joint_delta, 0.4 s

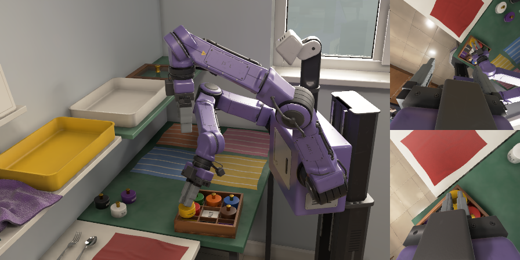R joints 109 21 81 112 -85 -73 83, 472 78 884, 47 33 -82, 58 -81 0, 14. L joints 161 10 27 50 47 -155 81, 474 215 1231, 0 0 -100, 0 -100 0, 94. Torso joints 593. Base. Camera 557 1340 1709, -9 -91 -41, -99 11 -3

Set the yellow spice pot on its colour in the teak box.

R497499495501492504503486 L500500500500500500500500 B500500500
